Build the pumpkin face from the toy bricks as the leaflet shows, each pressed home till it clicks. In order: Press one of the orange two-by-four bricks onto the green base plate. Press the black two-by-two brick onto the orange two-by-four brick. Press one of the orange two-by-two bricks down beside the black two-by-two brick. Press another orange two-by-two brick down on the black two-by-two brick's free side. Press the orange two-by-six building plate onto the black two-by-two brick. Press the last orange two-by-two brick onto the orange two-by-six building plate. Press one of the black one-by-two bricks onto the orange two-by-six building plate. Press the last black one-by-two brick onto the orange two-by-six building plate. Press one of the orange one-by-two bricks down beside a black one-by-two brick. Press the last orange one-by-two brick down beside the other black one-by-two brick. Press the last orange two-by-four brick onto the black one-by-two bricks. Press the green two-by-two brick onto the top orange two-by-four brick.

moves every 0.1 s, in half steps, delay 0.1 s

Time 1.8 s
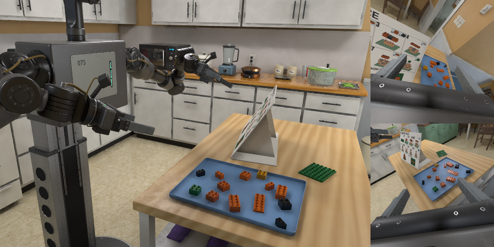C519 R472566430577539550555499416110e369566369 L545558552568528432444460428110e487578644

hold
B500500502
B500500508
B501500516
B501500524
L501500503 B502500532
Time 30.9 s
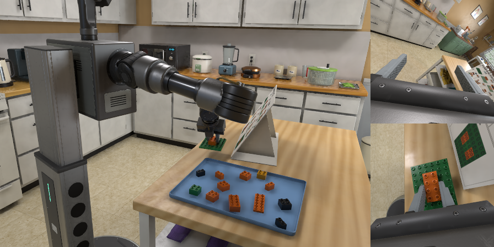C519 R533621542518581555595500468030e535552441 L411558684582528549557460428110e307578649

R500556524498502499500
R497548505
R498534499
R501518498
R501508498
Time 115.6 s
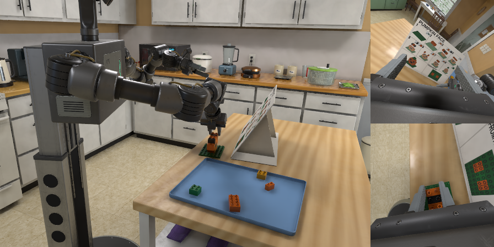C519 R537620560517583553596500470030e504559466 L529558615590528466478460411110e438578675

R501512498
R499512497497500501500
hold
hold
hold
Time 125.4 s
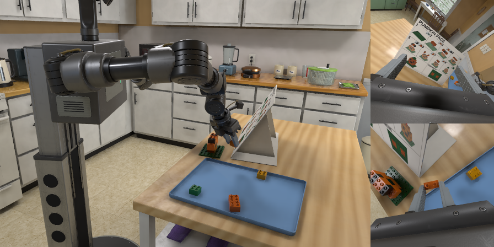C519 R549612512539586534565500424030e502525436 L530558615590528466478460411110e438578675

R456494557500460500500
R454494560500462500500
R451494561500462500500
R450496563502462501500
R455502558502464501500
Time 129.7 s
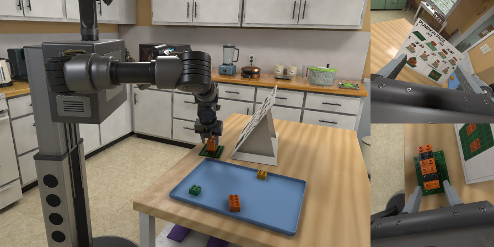C519 R530622538515585550596500471048e506533450 L530558615590528466478460411110e438579674

R502454496
R502434477500498500500
R504432453
R510456423502496501500
R511488401502492501500e477486414
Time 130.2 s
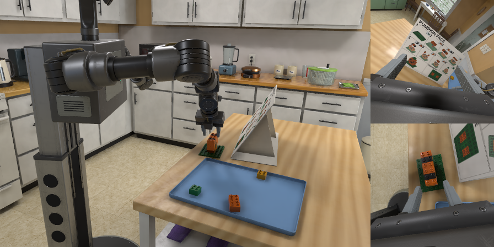C519 R531610533515585550596500472048e504524444 L530558615590528466478460411110e438579674

R513506389502492501500e473494412
R514510391502492501500
R514510391501494498500
R512510391501494498500
R512510391502494501500
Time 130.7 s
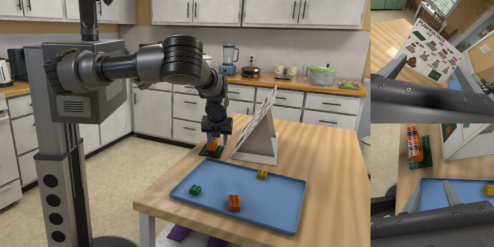C519 R534610506512584552598500478048e496523421 L530558615590528466478460411110e438579675

R514512391502492501500
R514514391500492500500
R513514393500494500500
R511516392502494501500
R511516392502494501500e468520456
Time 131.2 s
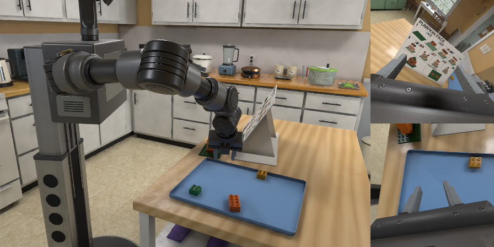C519 R537613477509584554599500484048e486525404 L530558615590528466478460411110e438579674

R513518393502492501500
R512520395500492500500e477524469
R511524406500494500500
R509528425500496500500
R507530452
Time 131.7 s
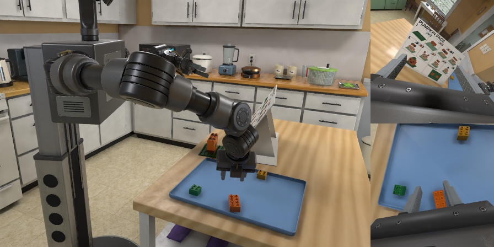C519 R540618450505583556600500490048e480531395 L530558615590528466478460411110e438579675

R503528475
R502518492500500500500
hold
hold
hold
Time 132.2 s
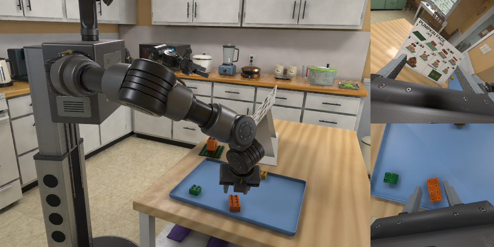C519 R541623443505583556600500491048e480534395 L530558615590528466478460411110e438578675

R500514500
R500528500
R500540500
R502538501
R500532500
R500522500
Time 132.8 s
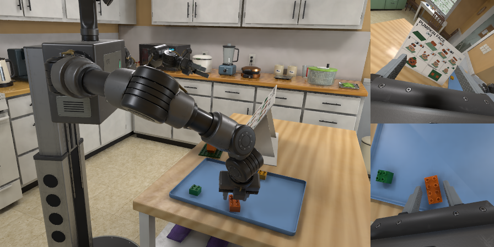C519 R541630443505583556600500491048e481538396 L530558615590528466478460411110e438579675

hold
R500502500
hold
R498500499500500500460
R498500499500500500460
R500500500500500500460
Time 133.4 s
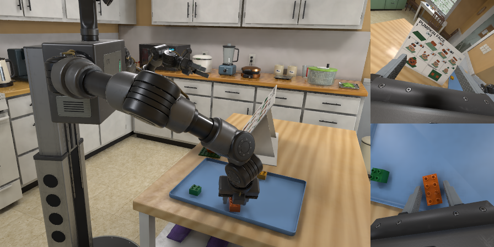C519 R541633443505583556600500491048e482540397 L530558615590528466478460411110e438579675

R500500500500500500464
hold
hold
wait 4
R500476500
R500452504
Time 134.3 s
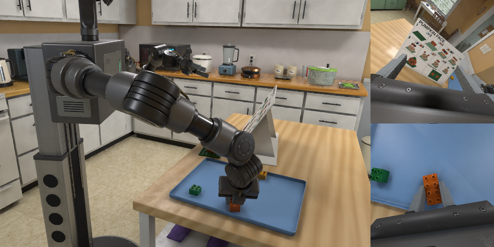C519 R541633443505583556600500491030e482540397 L530558615590528466478460411110e438579675

R498430523
R496426547500502500500
R495442577500504500500
R493466600500506500500
R492480611500506500500
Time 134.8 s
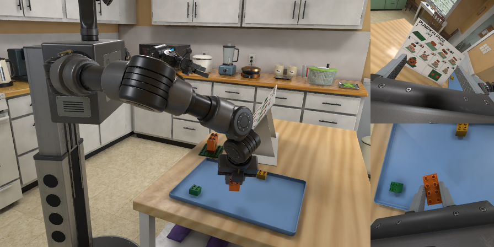C519 R540618452506583556599500490030e480531395 L529558615590528466478460411110e439579675

R493482609502506501500
R493482609502506501500
R491482608500506500500e534494545
R491484608500506500500e535492547
R493484609501508498500e536494555
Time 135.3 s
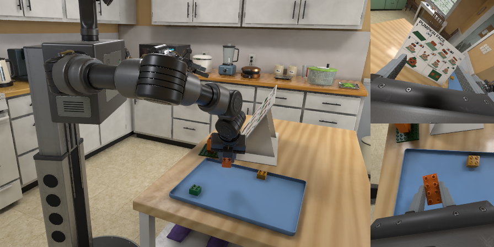C519 R538613481509583555599500484030e488531405 L530558615590528466478460411110e438578675

R493486609501508498500
R493484609500506500500
R491488608500506500500
R491488608500506500500
R490488610500506500500
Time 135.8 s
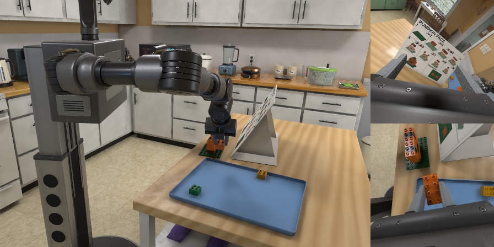C519 R537610510512583554598500478030e498530421 L530558615590528466478460411110e438579674

R493488609501506498500e527494588
R493492609501506498500e524496595
R492496607500506500500e519500595
R493510594500506500500
R494526574500506500500
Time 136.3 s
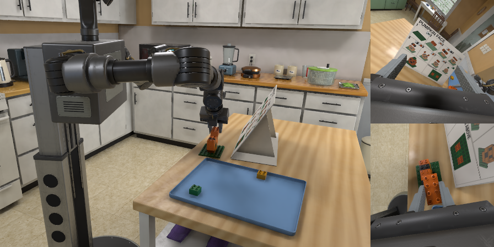C519 R535607539515583554596500473030e505529445 L530558615590528466479460411110e439578675

R497532543
R499530517
R499518502
hold
hold
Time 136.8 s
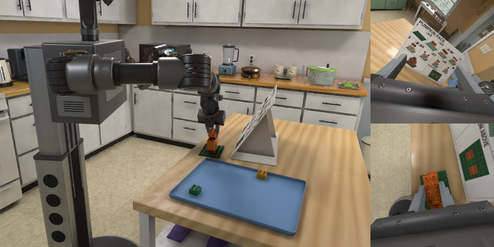C519 R534614549517583553595500470030e506535456 L530558615590528466478460411110e439578675

hold
R500502500
R501504498
R501506498
hold
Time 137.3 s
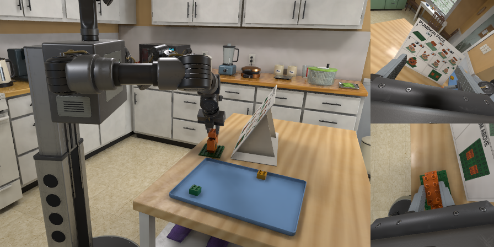C519 R534615549517583553595500470030e506535456 L530558615590528466478460411110e438579675

R500504500
hold
R498502499
R498502499
R500502500
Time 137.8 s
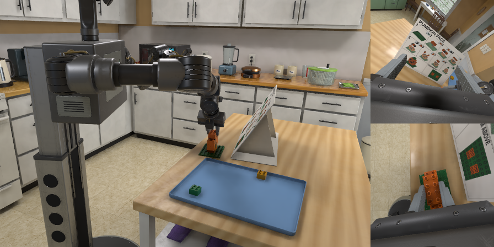C519 R534616549517583553595500470030e506536456 L530558615590528466478460411110e438579675

R500504500
R500504500
R500506500
R500510500
R500516500
R500520500497500501500
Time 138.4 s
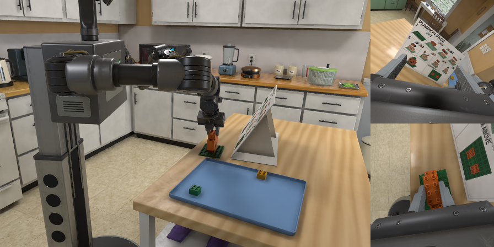C519 R534616549517583554595500470030e506536456 L529558615590528466478460411110e439579675

R500526500
R499530497495500502500
R499532497
R499530497494500504500
hold
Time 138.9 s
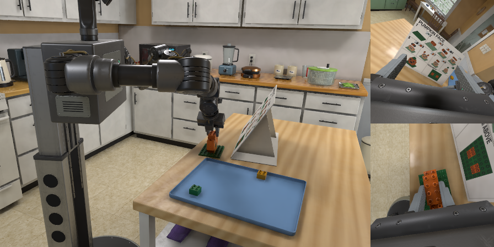C519 R534617549517583554595499470031e506537456 L529558615590528466478460411110e439579674

hold
R500516500497500501500
R500506500500500500517
R500502500
hold
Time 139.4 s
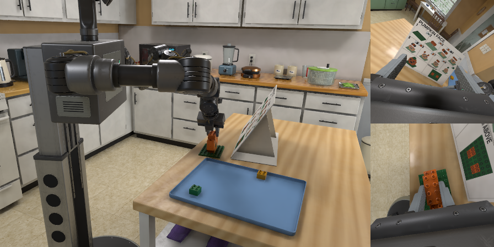C519 R534617549517583554595500470031e506537456 L529558615590528466478460411110e438579675

hold
R498496499
R498478499
R500456496
R497438479
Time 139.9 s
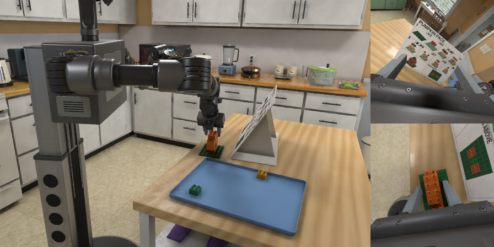C519 R534616549517583553595500470048e506536456 L530558615590528466478460411110e438578675

R489436457499502502500
R482458430499504502500
R475492407499506502500e485482415
R474510395499506502500
R477514394498506499500
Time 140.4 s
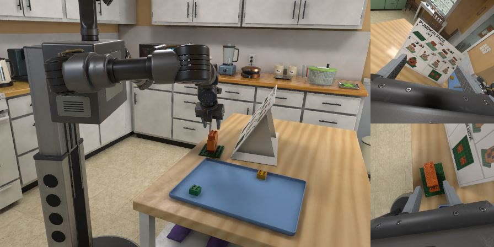C519 R530604536518583552595500467048e504527442 L529558615590528466478460411110e438579675

R474516395497506501500
R473516397
R473518397499504502500
R474520395499506502500e453506412
R475520398497506501500
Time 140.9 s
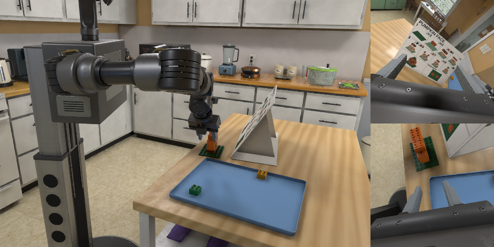C519 R524608508521584551593500463048e495529416 L530558615590528466478460411110e438579674

R475520398497506501500
R474520400497506501500
R475522398499506502500
R474524400499506502500
R475528402e428510433
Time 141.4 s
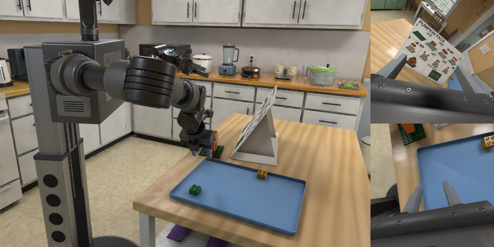C519 R517614481523585548590500457048e479532394 L530558615590528466478460411110e438579674

R478530415497504501500e438514449
R484532431e450514461
R489532457e469516477
R497528479500502500500
R499518493
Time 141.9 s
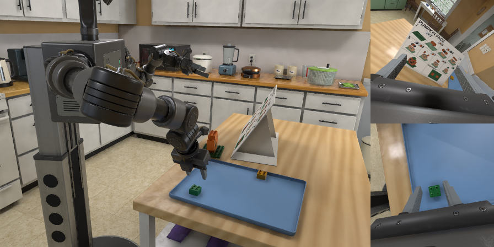C519 R512621461524585547589500455048e464536382 L529558615590528466478460411110e438579674

R499506497
hold
hold
R499512502
R497528501
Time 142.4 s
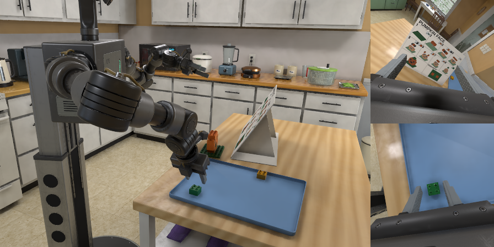C519 R512624460524585546589500454048e464537381 L530558615590528466478460411110e438579674

R497538501
R498540499
R498532499
R498522499
R500510500
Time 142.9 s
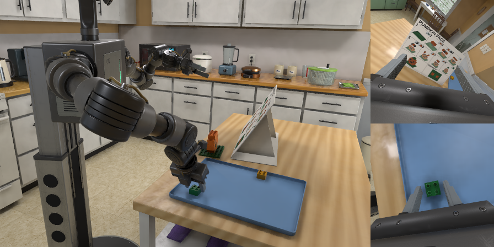C519 R511632460524585546589500454048e465543382 L530558615590528466478460411110e438579674

hold
hold
R500500500500500500460
R500500500500500500460
R500500500500500500460
R500500500500500500463
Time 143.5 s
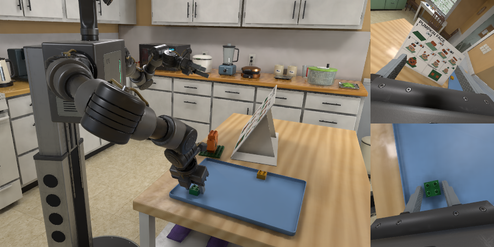C519 R511634460524585546589500454037e465544382 L530558615590528466478460411110e438579674

hold
hold
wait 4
R500478500
R500452504
R504430520
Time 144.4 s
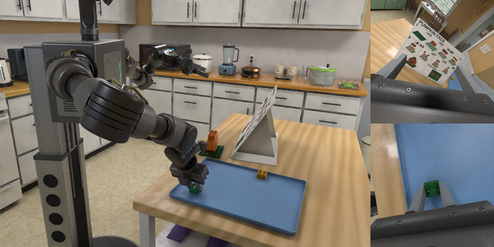C519 R511631460524585546589500454030e464543382 L530558615590528466478460411110e438579674

R509424542500498500500e526448519
R518438570499494502500e557456544
R524458591499494502500e573470561
R527472603500494500500e580480575
R527474603501494498500
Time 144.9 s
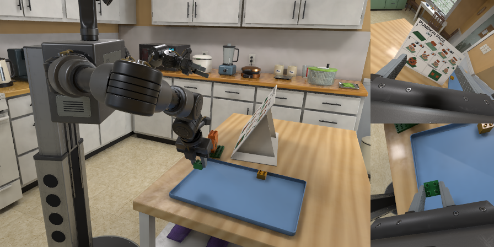C519 R515616476522585547590500457030e474533389 L530558615590528466479460411110e438579674

R524474604501494498500
R525474602500494500500
R525476602500494500500
R527478603500494500500e552478595
R527478603500494500500
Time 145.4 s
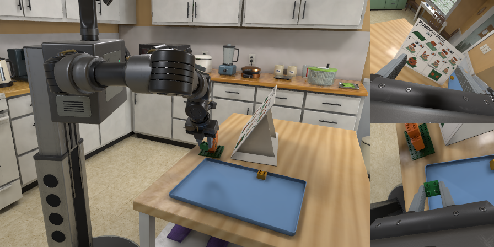C519 R522609504520585548593500462030e492529411 L530558615590528466479460411110e438579675

R525480602501494498500
R524480604501494498500
R526482605501494498500
R527486603500494500500
R526490600500496500500
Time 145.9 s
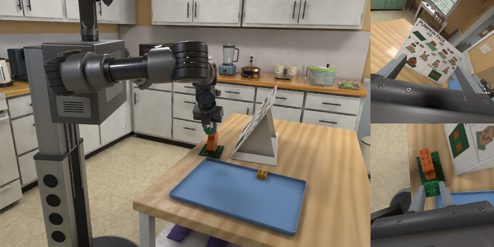C519 R529604531517585549595500467030e502525437 L530558615590528466479460411110e439578675

R521504587500496500500
R516520569501496498500e509516570
R510530540e505516542
R506530516e503520517
R502518501e502516505
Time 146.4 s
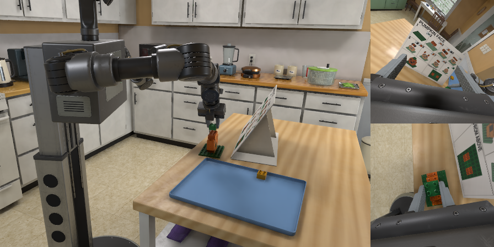C519 R534608549516586549596500470030e506528458 L530559615590528466478460411110e438578675

hold
hold
hold
hold
hold
hold
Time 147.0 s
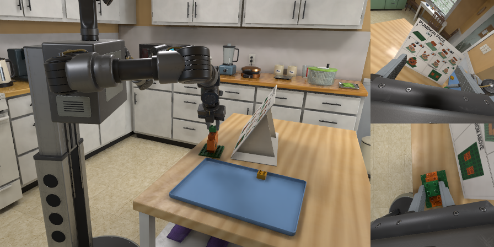C519 R534610549516585550595500470030e506529458 L530558615590528466478460411110e438579675

R499500497
hold
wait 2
R500502500
R500504500
R500504500
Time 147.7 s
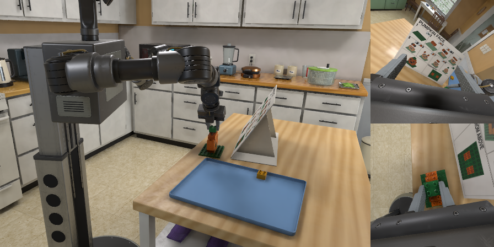C519 R534610549516585550596500470030e506530458 L530558615590528466478460411110e438579675

R500504500
hold
R500502500
R500502500
R500504500
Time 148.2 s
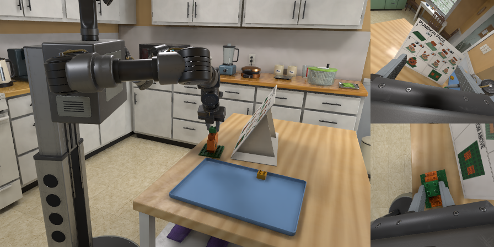C519 R534611549516585550596500470030e506530458 L530558615590528466478460411110e438579675

hold
R499502497
R499504497
R498506499
R500510500499500502500
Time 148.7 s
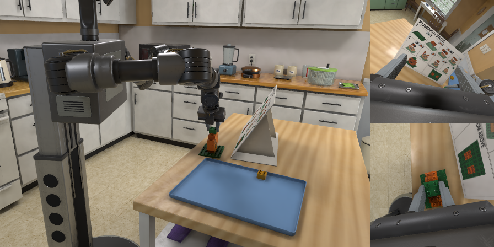C519 R534611549516585550596499470030e506531458 L530558615590528466478460411110e438579675

R500516500
R498520499496498503500
R498520499
R499520497
hold
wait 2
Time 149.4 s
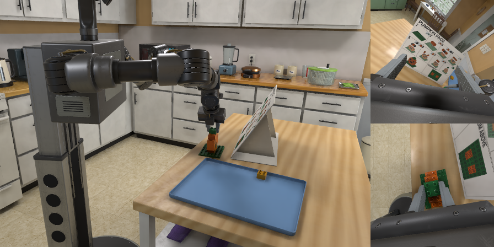C519 R534612549515585550596500471030e506532458 L529558615590528466478460411110e438579674

R498510499497500501500
R498504499500500500522
R500502500
hold
hold
R498500499
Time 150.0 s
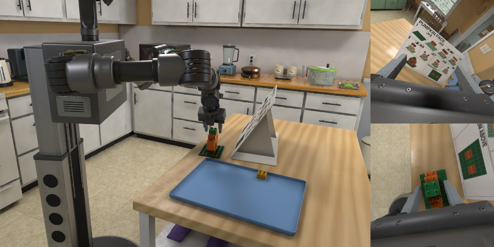C519 R534612549516585550596500471052e506532458 L530558615590528466478460411110e438579675

hold
R501496498
R500476500
R500452496
R506436474503494499503
R514434447507488499508
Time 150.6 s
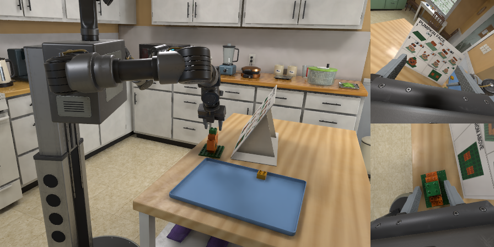C519 R534608549515585550596500471052e506529457 L530558615590528466478460411110e438579675

R524454416510482498500
R527480400512478497512
R531492393514478498500
R529494396513478500504
R526494408513480500500e476502429
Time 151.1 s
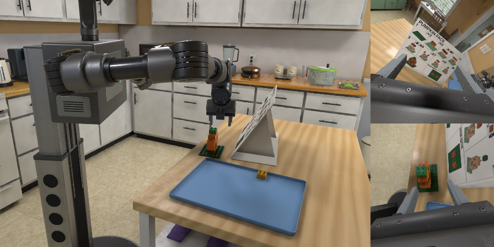C519 R539598528509580559599500486064e502525434 L530558615590528466478460411110e438579675

R521494422512482499500e479500446
R514496442507488499500e486504465
R511496463504492500500
R506498483
R503500495
